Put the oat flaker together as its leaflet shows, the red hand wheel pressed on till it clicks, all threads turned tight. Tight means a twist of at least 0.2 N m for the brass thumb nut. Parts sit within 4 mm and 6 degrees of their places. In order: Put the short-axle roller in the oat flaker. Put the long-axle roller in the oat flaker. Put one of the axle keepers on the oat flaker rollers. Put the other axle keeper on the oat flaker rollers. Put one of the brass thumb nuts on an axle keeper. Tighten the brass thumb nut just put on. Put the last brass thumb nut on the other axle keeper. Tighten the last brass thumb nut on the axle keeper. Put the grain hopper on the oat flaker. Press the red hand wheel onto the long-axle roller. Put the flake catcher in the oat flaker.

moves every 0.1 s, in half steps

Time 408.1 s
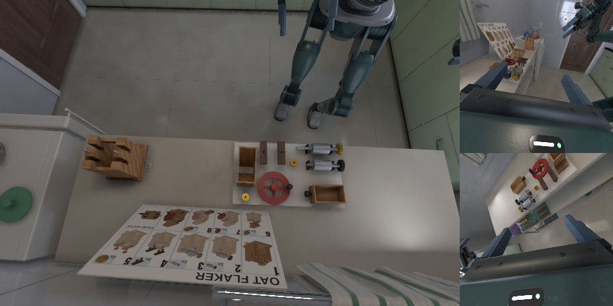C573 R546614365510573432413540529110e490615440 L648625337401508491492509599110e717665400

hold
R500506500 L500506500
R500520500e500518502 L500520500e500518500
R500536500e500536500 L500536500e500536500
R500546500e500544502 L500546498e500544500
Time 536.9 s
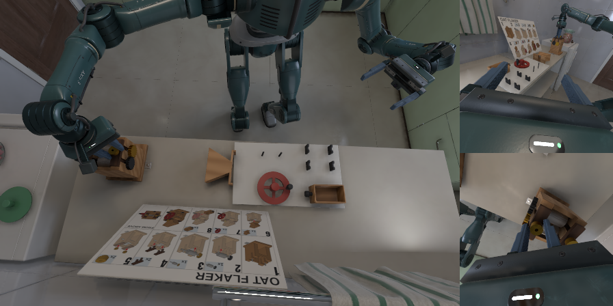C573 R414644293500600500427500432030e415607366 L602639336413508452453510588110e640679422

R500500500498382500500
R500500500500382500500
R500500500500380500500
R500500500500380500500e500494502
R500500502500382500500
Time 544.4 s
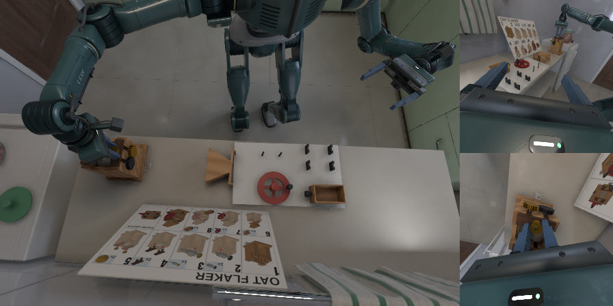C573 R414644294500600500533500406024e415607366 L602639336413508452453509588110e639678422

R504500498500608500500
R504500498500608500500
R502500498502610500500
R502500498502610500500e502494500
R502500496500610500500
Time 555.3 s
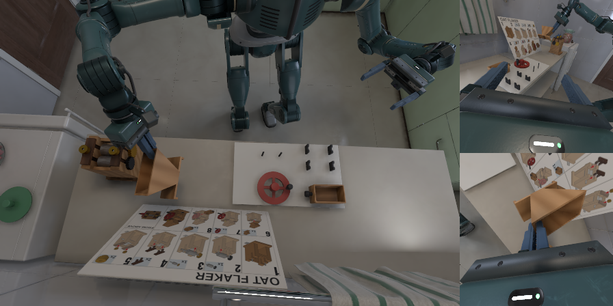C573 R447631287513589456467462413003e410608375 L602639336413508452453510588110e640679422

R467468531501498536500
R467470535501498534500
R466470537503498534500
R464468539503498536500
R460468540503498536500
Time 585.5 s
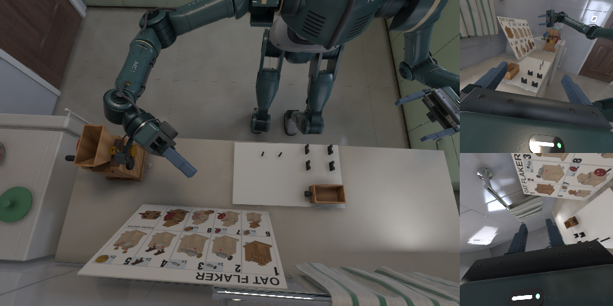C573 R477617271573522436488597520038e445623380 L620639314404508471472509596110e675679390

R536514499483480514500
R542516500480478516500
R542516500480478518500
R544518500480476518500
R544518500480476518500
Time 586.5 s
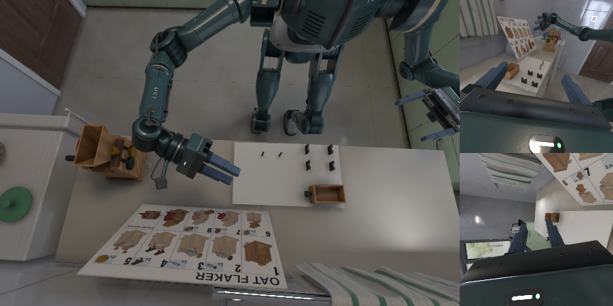C573 R500626271587531462458586472038e452628366 L620639314404508471472509596110e675679390

R542520500480476518500
R542518500480476516500
R540518500480478516500
R540520500480478518500
R542520500480476518500
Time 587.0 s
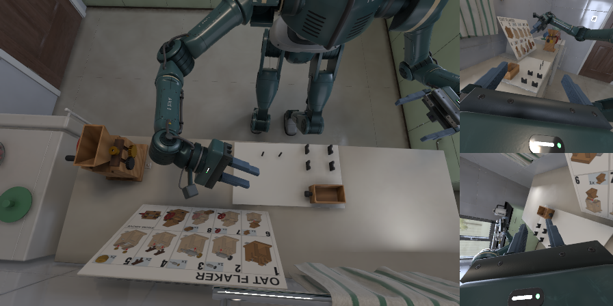C573 R512631271588540476453570446038e458628358 L620639314404508471472509596110e675679390

R542518498480476518500
R540518498482478518500
R538520500480478518500
R538520500480476518500
R540520498480476518500
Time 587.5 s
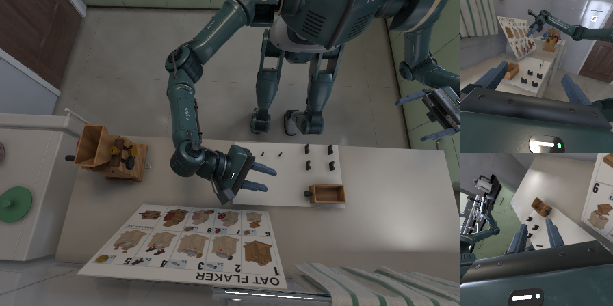C573 R523637271585552487458551425038e464627351 L620639314404508471472509596110e675679390

R540520498480476518500
R538520500480478518500
R538518498480478516500
R538518498480476516500
R540520498480476518500
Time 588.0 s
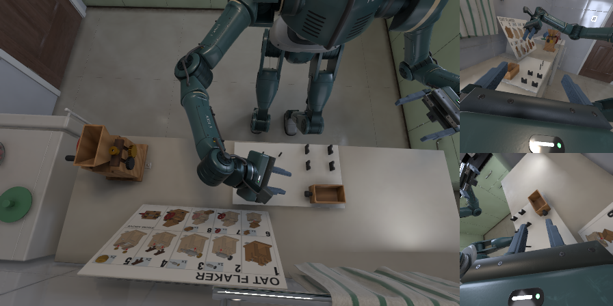C573 R534642270577564495470528409038e472626344 L620639314404508471472509596110e675679390

R538520498480478518500
R538520498480478518500
R538520498480476518497
R541522496480476518500
R541528494480478516500
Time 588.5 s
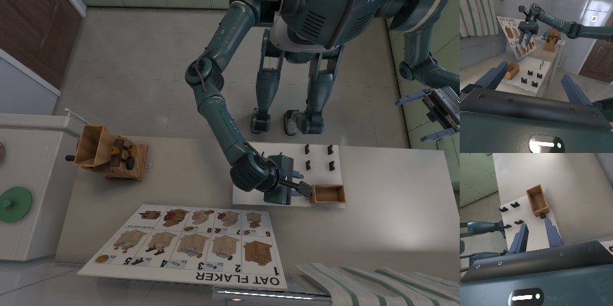C573 R544648269565576497489507401035e480624339 L620639314404508471472509596110e675679390

R545546488485482515500
R548562482487486511500
R540560484493492507500
R525546488
R513524493
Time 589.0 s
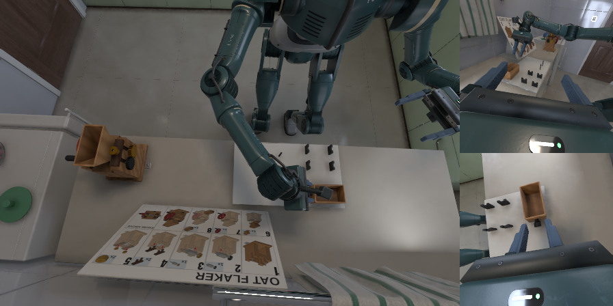C573 R554661266560580498497499400035e490627335 L620639314404508471472509596110e675679390

hold
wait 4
R498500500
hold
hold
hold
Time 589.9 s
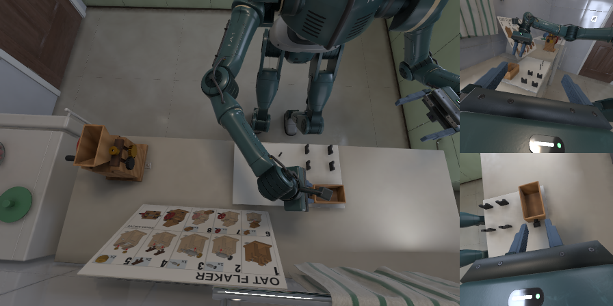C573 R554662265560580497497499400035e490628335 L620639314404508471472509596110e675679390

R502512500
R506524503
R510540505
R512550503
R512550503
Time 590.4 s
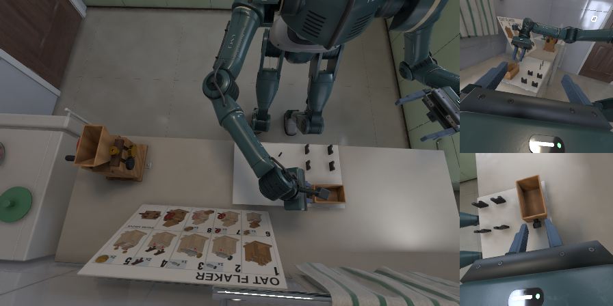C573 R556670266560580497497499400035e491632335 L620639314404508471472509596110e675679390

R510542501
R510536501
R508528501
R504516500
hold
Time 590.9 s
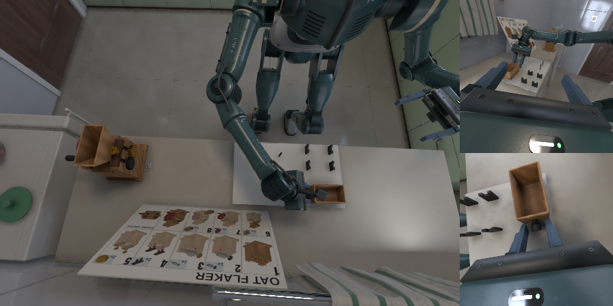C573 R558678266560580497497499400035e493636336 L620639314404508471472509596110e675679390

hold
R500500500500500500474
hold
hold
hold
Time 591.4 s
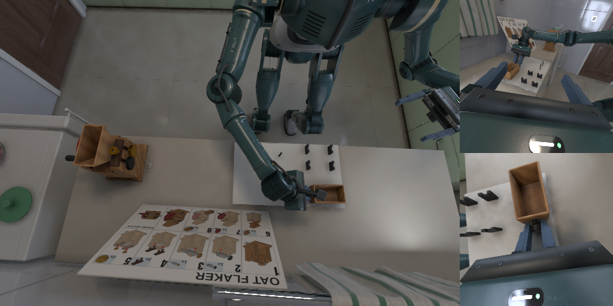C573 R558679266560580497497499400018e493636336 L620639314404508471472509596110e675679390

hold
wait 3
R500482500
R498460500
R488434501
R474416502
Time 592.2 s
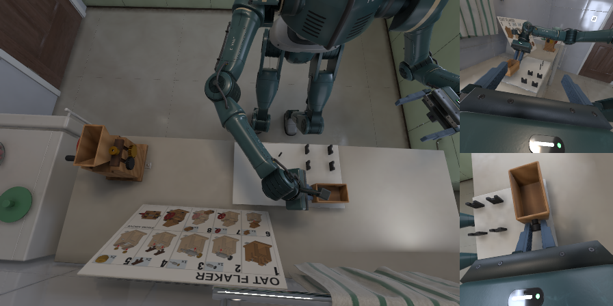C573 R557671266559580497497499400018e491632335 L620639314404507471472509596110e675679390

R455410508500504500500
R440420518500510500500
R425450531500522500500e414480542
R416478542500532500500
R411494550502536498500
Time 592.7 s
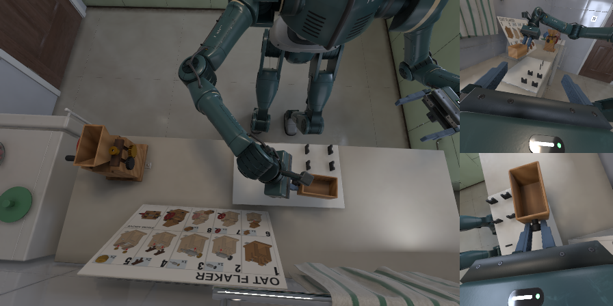C573 R540654273558580487481498402018e472625344 L620639314404507472472509596110e675679390

R409500550502536498500
R411504550500536500500
R411502550500536500500
R411502550502536500500
R411502550502536500500
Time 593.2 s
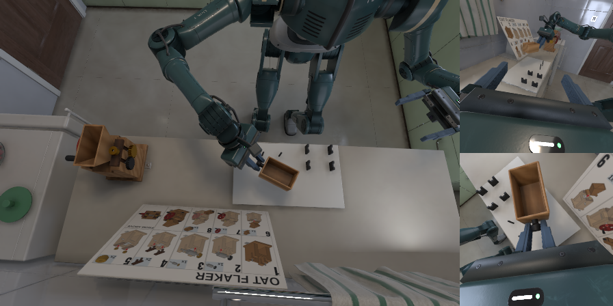C573 R515654287551580468448498414018e450625368 L620639314404507472472510596110e675679390

R409502550500536500500
R409500550500536500500
R409502550502536500500
R409502550502538500500
R407502549500538502500
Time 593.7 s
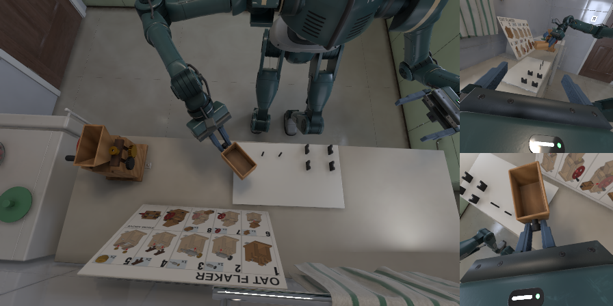C573 R490654300537580452422499438018e441619395 L620639314404507472472509596110e675679390

R407502549500536502500
R409500550500536500500
R409502552500536500500
R407502551500536500500
R407502553500536500500e517474578
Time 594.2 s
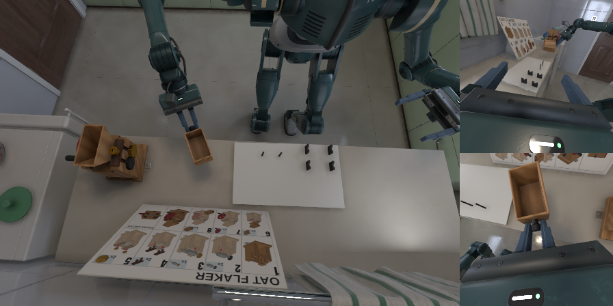C573 R464655315518580442405498469018e441610420 L620639314404507472472509596110e675679390

R407500553500538500500e520480568
R407500551500538500500e520480560
R415502548502534500500e519482550
R426502541500528500500
R447502531500520500500
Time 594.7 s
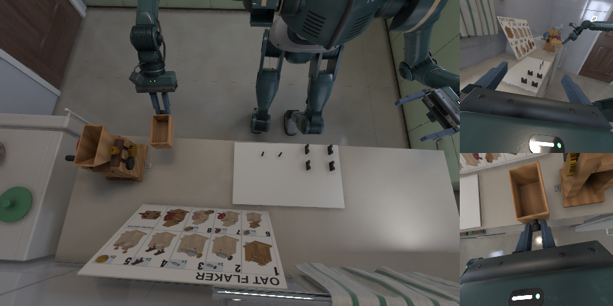C573 R440655328499580440400499501018e446605436 L620639314404508471472509596110e675679390

R468500519500514500500
R483500508
hold
hold
hold
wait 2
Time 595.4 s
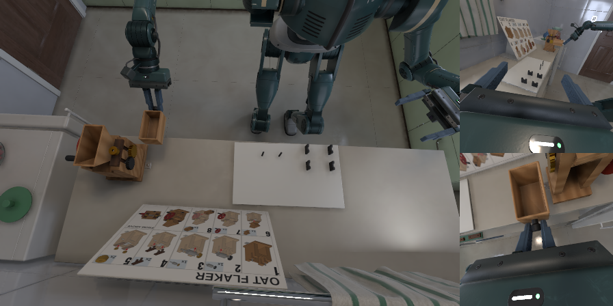C573 R436655331495580440400499507018e447604438 L620639314404508471472509596110e675679390

R502500498
hold
hold
hold
R491508505
R481518510500498502500
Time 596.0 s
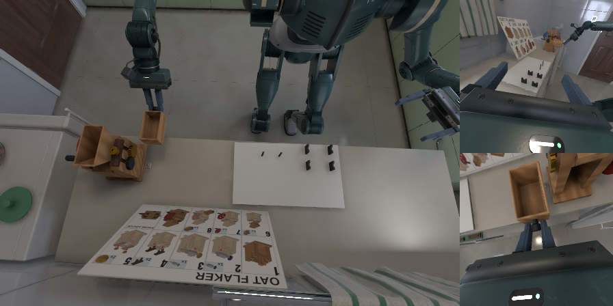C573 R435656331495580440400499507018e447604438 L620639314404508471472509596110e675679390

R464534519500494502500
R451546526500492500500
R441550527500492500500
R438548522500494502500
R441538510498494502500
